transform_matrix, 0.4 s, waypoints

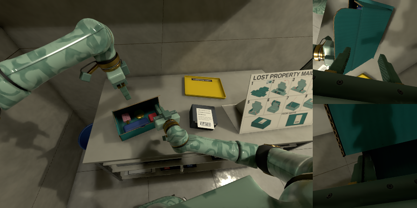R 534 -140 104, 98 12 -14, -11 99 3, 2. L 542 -6 246, 2 -18 -98, 99 14 0, 60. Base. Head -17 50. Camera 171 -22 585, 61 -19 -77, -29 -96 0
right matrix: -0.138 -0.114 0.984 0.534 0.011 0.993 0.116 -0.140 -0.990 0.027 -0.136 0.104; gripper: 0.002
left matrix: -0.136 0.991 0.019 0.542 0.975 0.137 -0.176 -0.006 -0.177 -0.005 -0.984 0.246; gripper: 0.060
base: 0.000 0.000 0.000
head: -0.294 0.875

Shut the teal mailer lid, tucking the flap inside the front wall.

right matrix: -0.133 -0.114 0.985 0.534 0.014 0.993 0.117 -0.140 -0.991 0.030 -0.131 0.104; gripper: 0.000
left matrix: -0.144 0.989 0.022 0.515 0.974 0.145 -0.175 -0.011 -0.176 -0.004 -0.984 0.223
